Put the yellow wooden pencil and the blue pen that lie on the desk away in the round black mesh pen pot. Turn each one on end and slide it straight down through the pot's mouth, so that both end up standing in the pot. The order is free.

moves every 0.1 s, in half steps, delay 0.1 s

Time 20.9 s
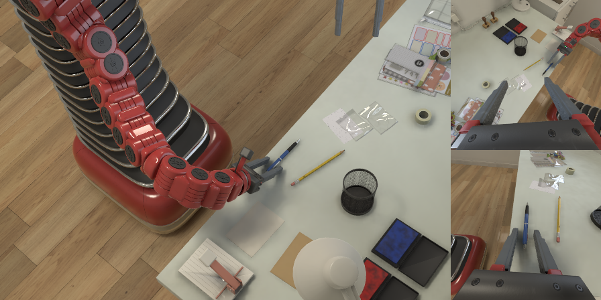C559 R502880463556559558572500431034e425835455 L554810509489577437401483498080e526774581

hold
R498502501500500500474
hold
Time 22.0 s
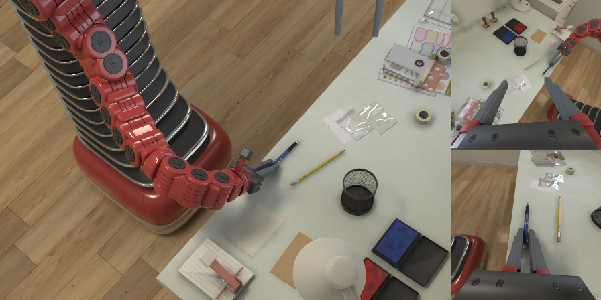C559 R502880463556559558572500431011e425836455 L554810509489577437401483498080e526774581

hold
hold
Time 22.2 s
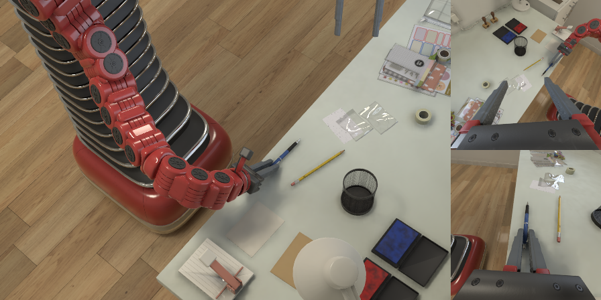C559 R502880463556559558572500431011e425836455 L554810509489577437401483498080e526774581

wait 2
R501484502500500500506
R501462502496500498500
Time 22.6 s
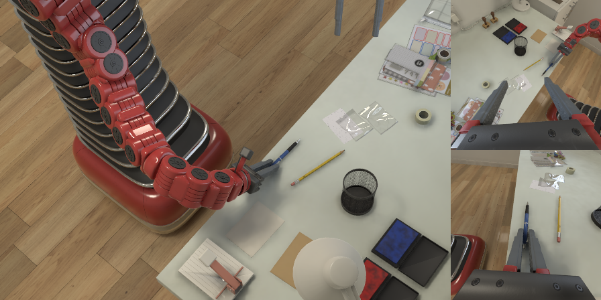C559 R502880463556559558572500431011e425836455 L554810509489577437401483498080e526774581

R507434499489498489500
R509414498478494479500
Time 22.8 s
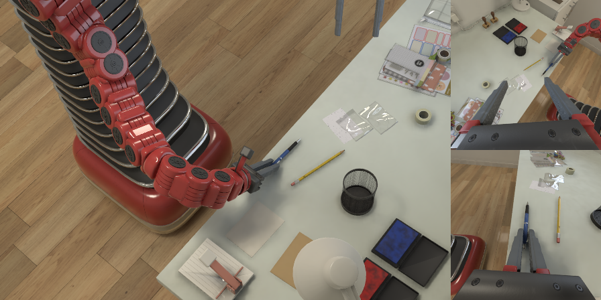C559 R502880463556559558572500431011e425835455 L554810509489577437401483498080e526774581

R513412497471490472500
R516418495464488470500
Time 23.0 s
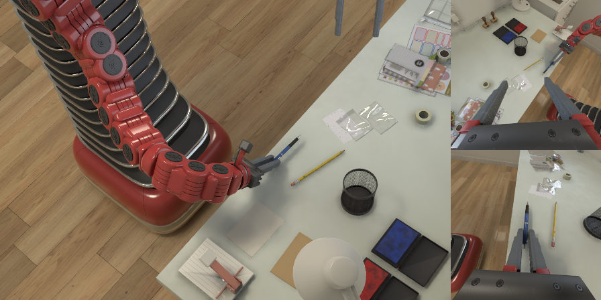C559 R503873463558560555572493431011e424835455 L554810509489577437401483498080e526774581

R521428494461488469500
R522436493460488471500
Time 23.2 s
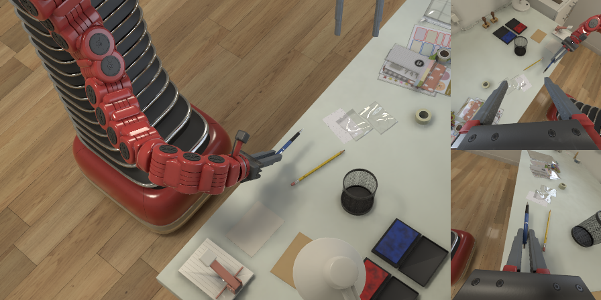C559 R504866463561561551573481435011e422833455 L554810509489577437401483498080e526774581

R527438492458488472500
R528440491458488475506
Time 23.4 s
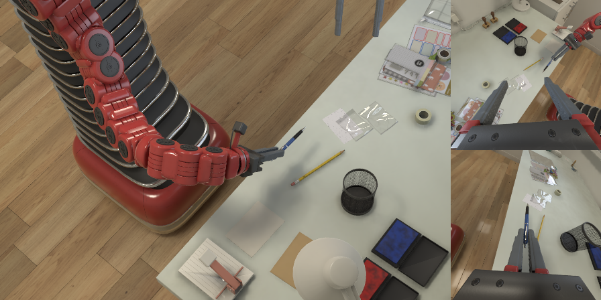C559 R506862462563561547574471439009e422832456 L554810509489577437401483498080e526774581

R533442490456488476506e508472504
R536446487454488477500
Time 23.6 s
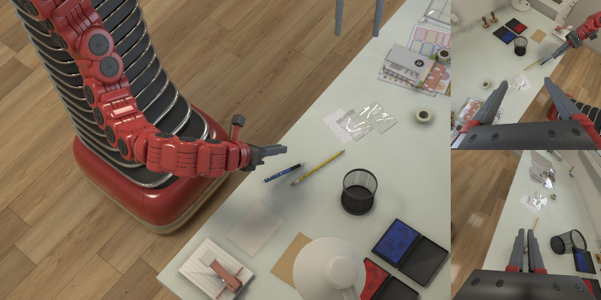C559 R509856462567562541573456447007e422831457 L554810509489577437401483498080e526774581

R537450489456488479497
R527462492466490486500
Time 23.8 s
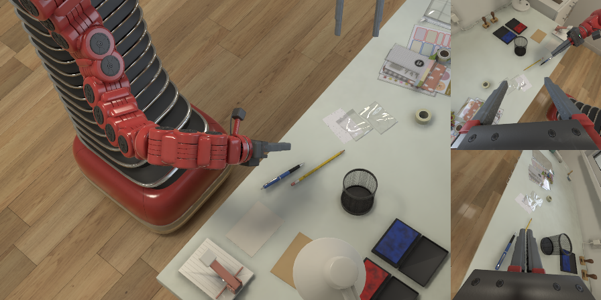C559 R511852460570562536571446455003e423828457 L554810509489577437401483498080e526774581

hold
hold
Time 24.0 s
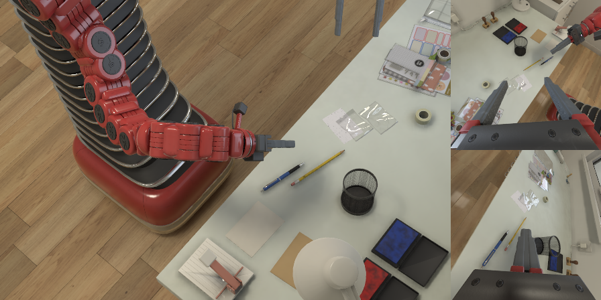C559 R514849460572563531570438464000e424826457 L554810509489577437401483498080e526774581

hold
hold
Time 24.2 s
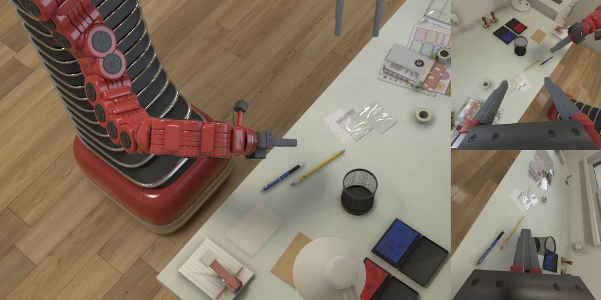C559 R515848459572563530570436467000e424826457 L554810509489577437401483498080e526774581

R492502496506504501500
R487508493512506503510
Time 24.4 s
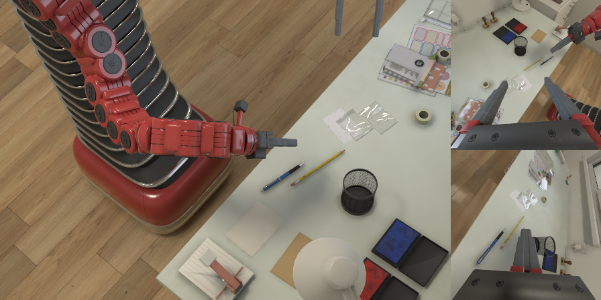C559 R515848459572563530569436467000e424826457 L554810509489577437401483498080e526774581

R475516484523512507509
R466522479530516510517
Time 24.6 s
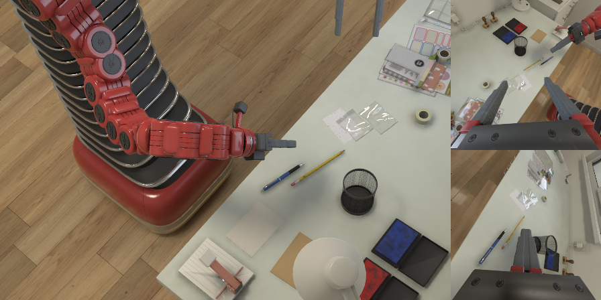C559 R514849459572562531569438464000e424826457 L554810509489577437401483498080e526774581

R458528472535520513500
R453532468537520515519
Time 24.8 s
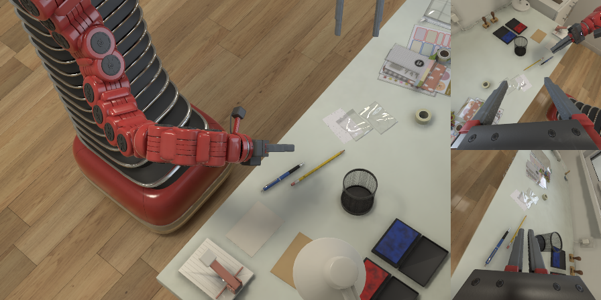C559 R511851457572562533569443455008e422827456 L554810509489577437401483498080e526774581

R452534467538520516500
R452536467539520518509
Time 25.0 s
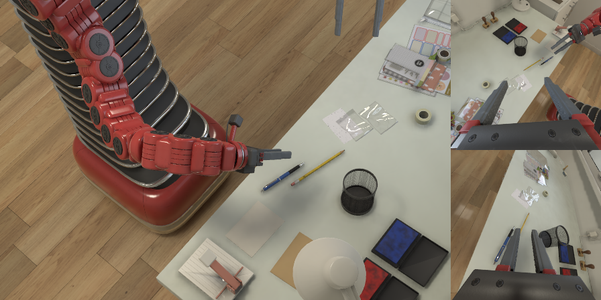C559 R509853455571561534569449448024e420828455 L554810509489577437401483498080e526774581

R453538468539522518500
R456540473537520519500
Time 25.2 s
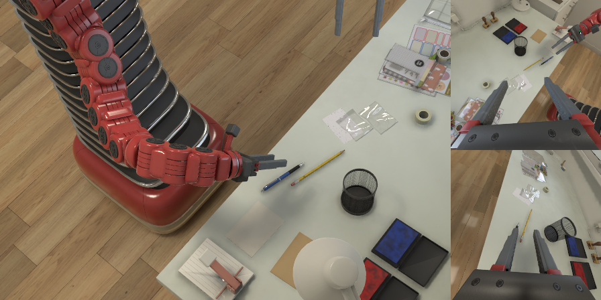C559 R504856452570560538567461437033e417830453 L554810509489577437401483498080e526774581

R462544477537522519500
R470546480537520519500
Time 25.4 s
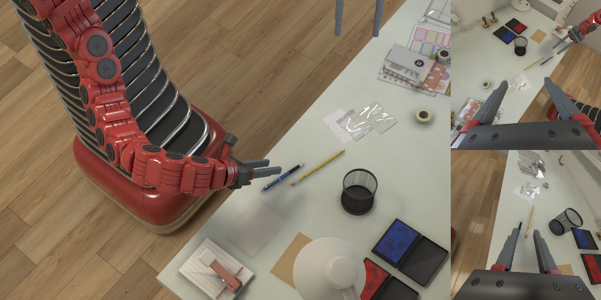C559 R501860450570560540565471430033e415831452 L554810509489577437401483498080e526774581

R477548487536520520500
R485548491533518520500
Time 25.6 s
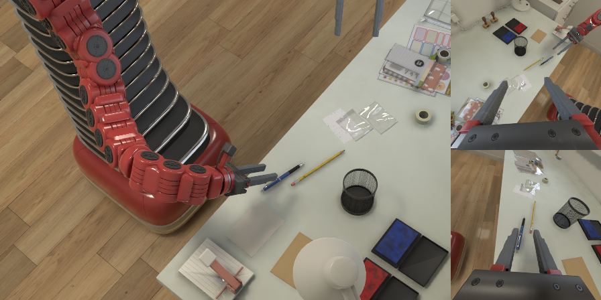C559 R499864448569559542562482424033e414832451 L554810509489577437401483498080e526774581

R492544496526514518500
R498534501517510512500
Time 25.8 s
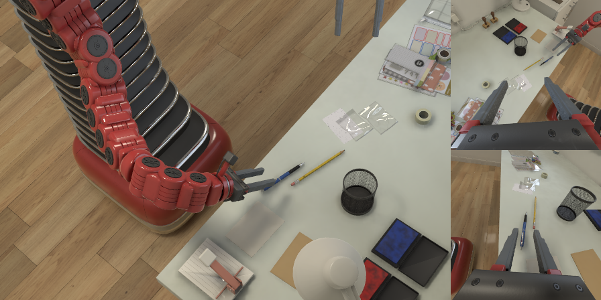C559 R498867447568559544560490421033e415833450 L554810509489577437401483498080e525774581

R500522503
hold
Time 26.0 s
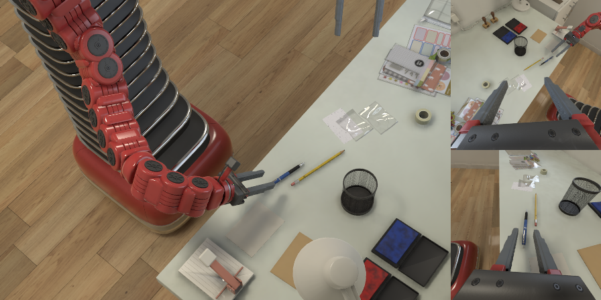C559 R498871447567559546557499418033e416833450 L554810509489577437401483498080e525774581

R498502501501502502500
hold
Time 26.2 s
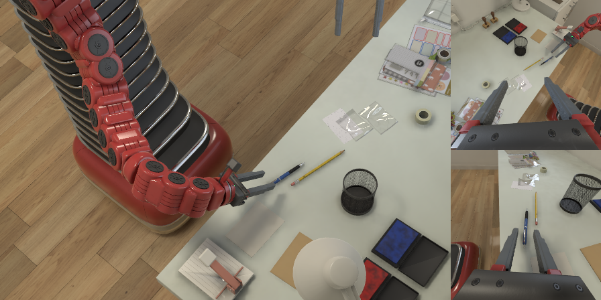C559 R498872448567559546557500418033e416833450 L554810509489577437401483498080e525774581

hold
hold
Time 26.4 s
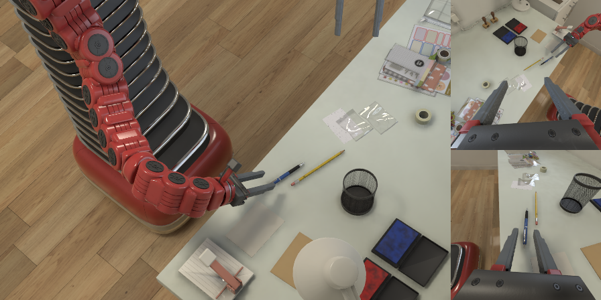C559 R498872448567559546556500417033e416834450 L554810509489577437401483498080e526774581

R504514502
R509530505
R512542509
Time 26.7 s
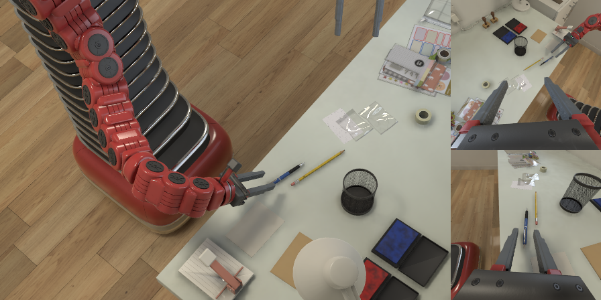C559 R498872448567559546556500417033e416834451 L554810509489577437401483498080e526774581

R512542509
R506534508
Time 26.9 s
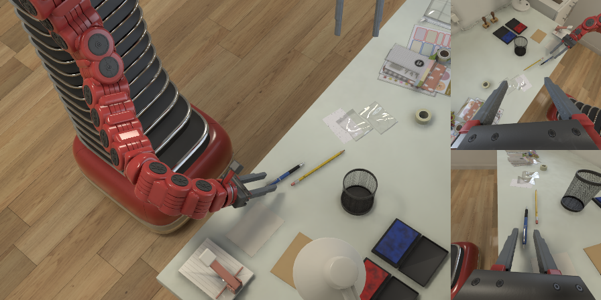C559 R499875448567559546556500417033e417835451 L554810509489577437401483498080e525774581

R505524506
R501512504
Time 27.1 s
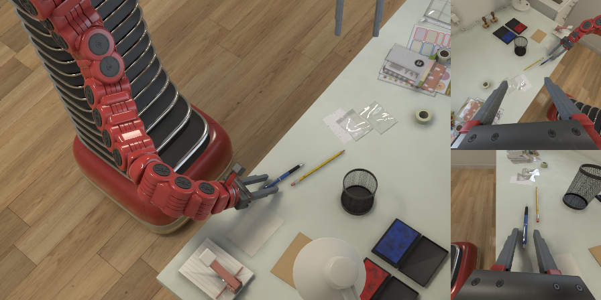C559 R500879449567559546556500417033e418836452 L554810509489577437401483498080e525774581

hold
R498502501500500500475
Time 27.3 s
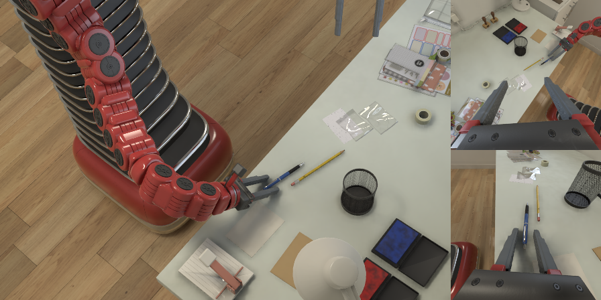C559 R500880449567559546556500417033e419836452 L554810509489577437401483498080e525774581

hold
hold
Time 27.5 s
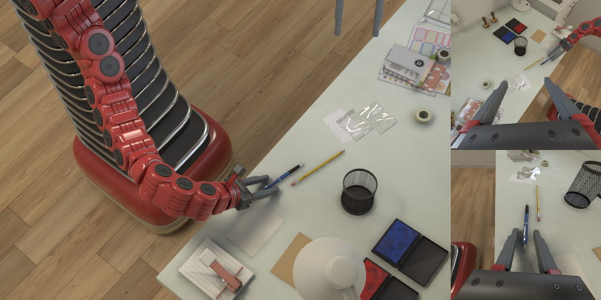C559 R500880449567559546556500417033e419836452 L554810509489577437401483498080e526774581

R498502504498500501500
R498502504
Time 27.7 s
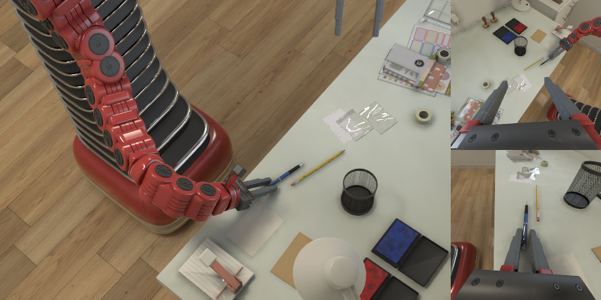C559 R500880449567558546556500417016e419836452 L554810509489577437401483498080e526774581

hold
R498502501501500502497
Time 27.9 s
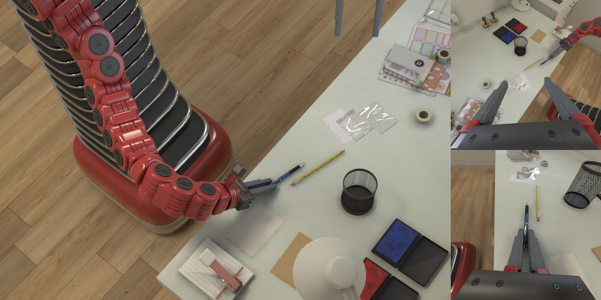C559 R500880449567559545556500417009e419837453 L554810509489577437401483498080e526774581

hold
hold
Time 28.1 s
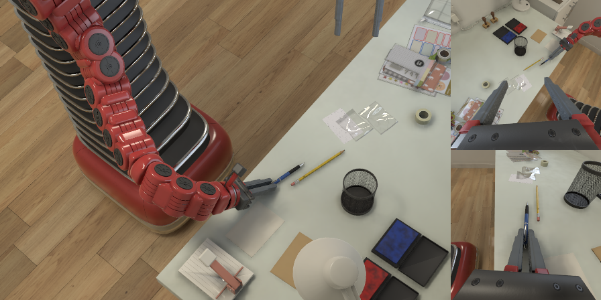C559 R500880449567559545556500417009e419837453 L554810509489577437401483498080e526774581

R500482503497500500500
R501462502496498498500
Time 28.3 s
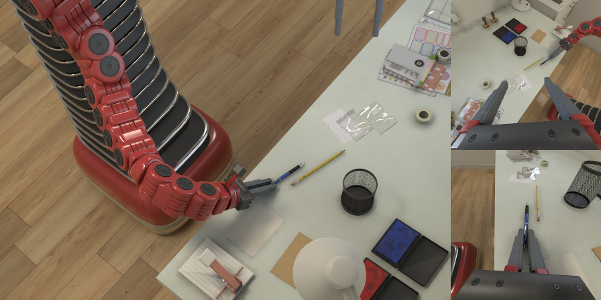C559 R500880449567559545556500417009e419836452 L554810509489577437401483498080e526774581

R506432501484494489500
R510414500473490485500
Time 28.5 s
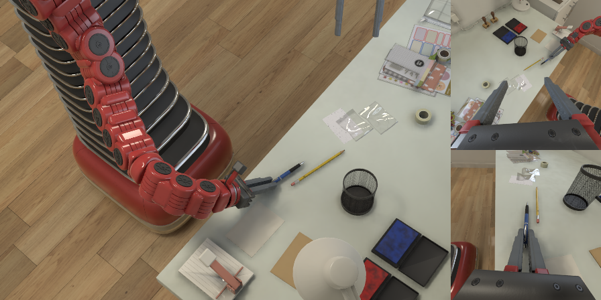C559 R501879449567559545556499417009e418836453 L554810509489577437401483498080e526774581

R515414503464488480500
R518420504459486476500
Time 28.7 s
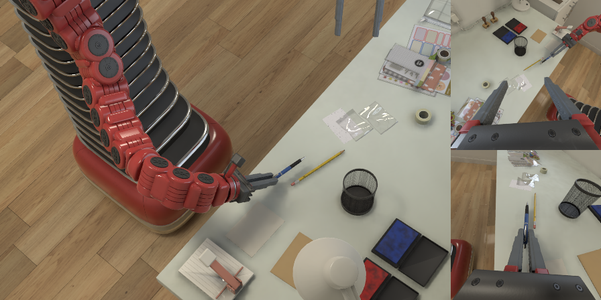C559 R502870449569560542558489419009e417835453 L554810509489577437401483498080e526774581

R521430504456484476500
R524436502456484479500
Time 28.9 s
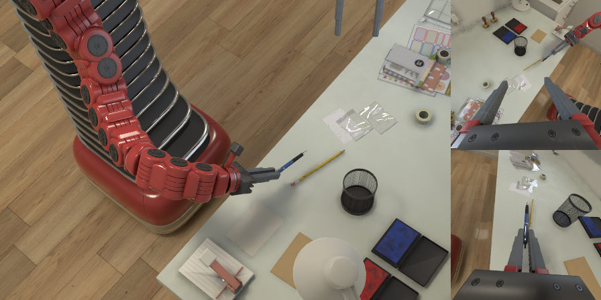C559 R503865449571560537560477424009e417833453 L554810509489577437401483498080e526774581

R528438501454484480500
R533440500453484481500
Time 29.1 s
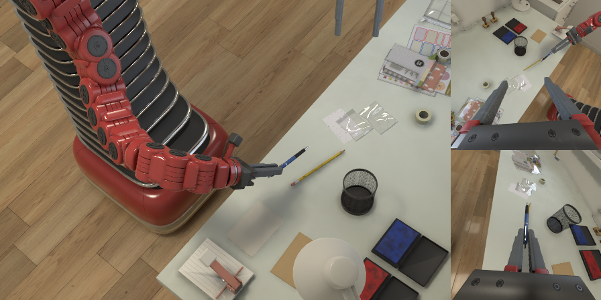C559 R505860449572561533562464430009e416832454 L554810509489577437401483498080e526774581

R534442499452484484500
R537446499453484485500
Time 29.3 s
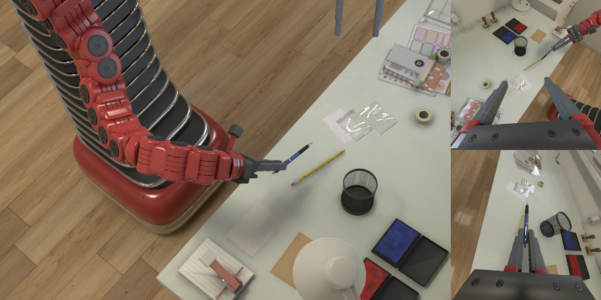C559 R508855449574561528563452438009e417831455 L554810509489577437401483498080e526774581

R538448501452484487500e526470508
R540450499450484488500e529466508
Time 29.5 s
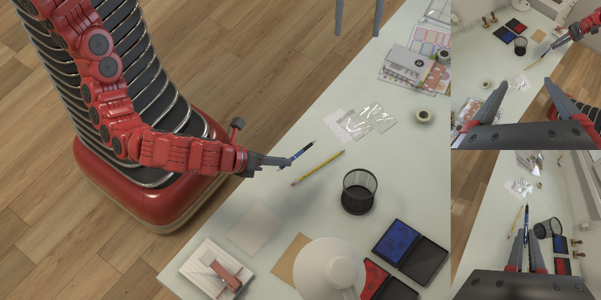C559 R511851449575562524563443448009e419829455 L554810509489577437401483498080e526774581

R543452500450484491500
R543454497451484492500
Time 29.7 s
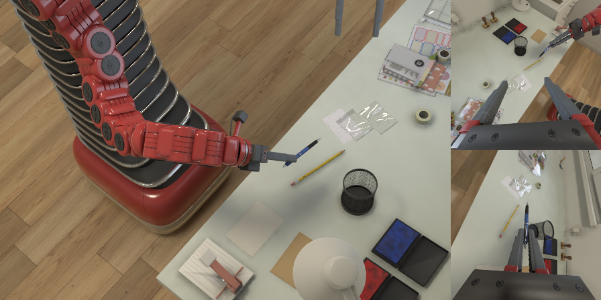C559 R514847449576562519564435459009e421826456 L554810509489577437401483498080e526774581

R546458497451484495500
R546460497451482495500
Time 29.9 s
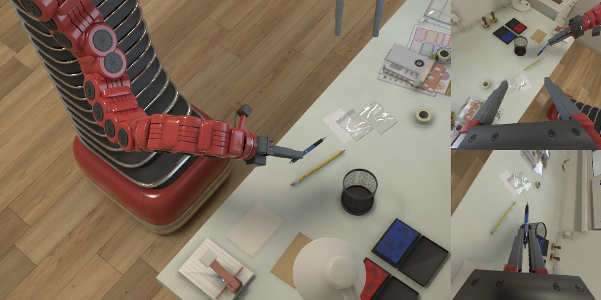C559 R518844449576563514564429471009e424823457 L554810509489577437401483498080e526774581

R549462498450482498500
R548462496450482501500
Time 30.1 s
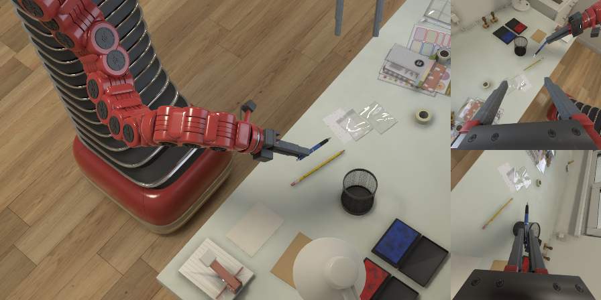C559 R522841448576564509564425485009e427821458 L554810509489577437401483498080e526774581

R548464496450482501500
R548466496450482504500
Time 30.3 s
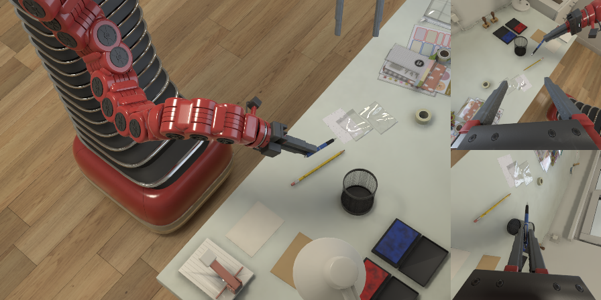C559 R526838448576565504565424498009e431818459 L554810509489577437401483498080e525774581

R548470496451482505500
R548472496452480507500
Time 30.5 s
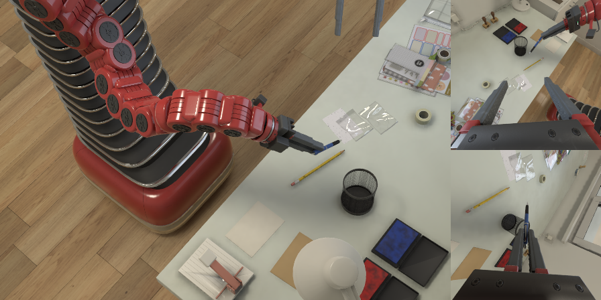C559 R530836447575566499565425512009e435815461 L554810509489577437401483498080e525774581

R546472495451480508500
R545472493452480510500
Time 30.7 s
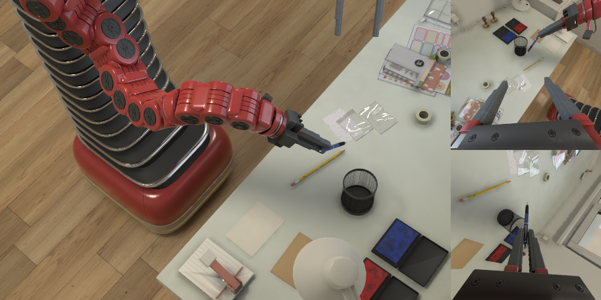C559 R534834447574567494566429525009e440813464 L554810509489577437401483498080e525774581

R544476494453480511500
R542478495453480514500
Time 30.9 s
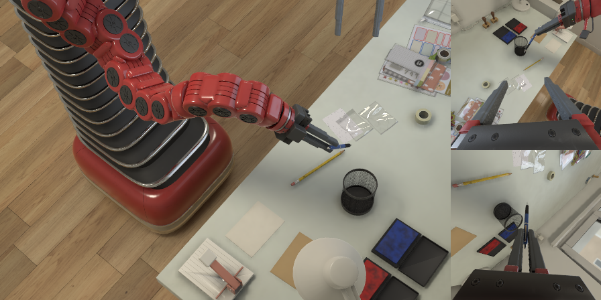C559 R538832446573568490566435538009e445810467 L554810509489577437401483498080e525774581

R539480495454480515500
R538480496455478517500
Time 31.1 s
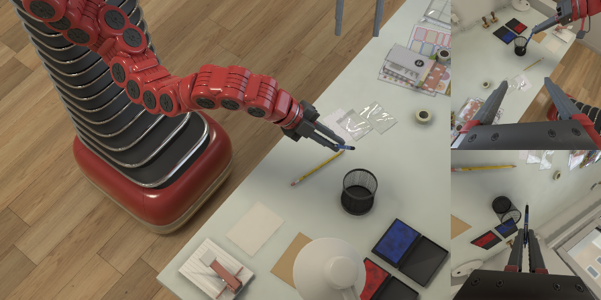C559 R540831446571569486566441546009e450807470 L554810509489577437401483498080e525774581

R534484494456478519500
R532484496456478519500
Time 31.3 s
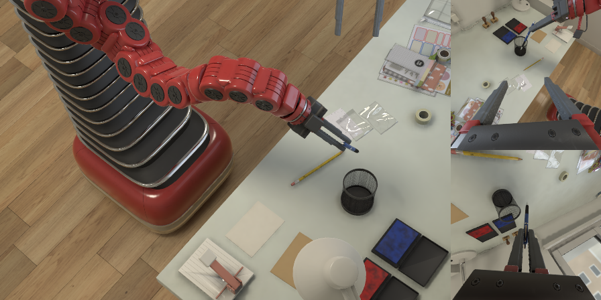C559 R544830446569570481565453560009e455804474 L554810509489577437401483498080e525774581

R529486495456478521500
R525490496457476523500
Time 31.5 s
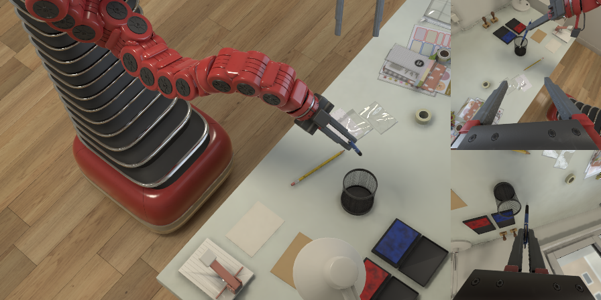C559 R547828445566571477563464569009e459802477 L554810509489577437401483498080e525774581

R520490497458476525500
R518492497461476525500
